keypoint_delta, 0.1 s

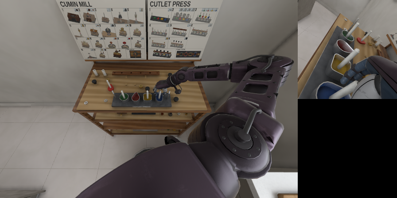R 67 517 369, -3 100 -4, -96 -2 26, 26, tips 12 20 105, 21 58 106, 6 58 105, -9 34 52, -19 34 47. Base. Head -30 57. Camera 609, 0 84 54, 100 0 0

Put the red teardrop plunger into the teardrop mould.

R500500500496500501504500499t501501500i500500500m500501500r500499502l500500501 B500500500
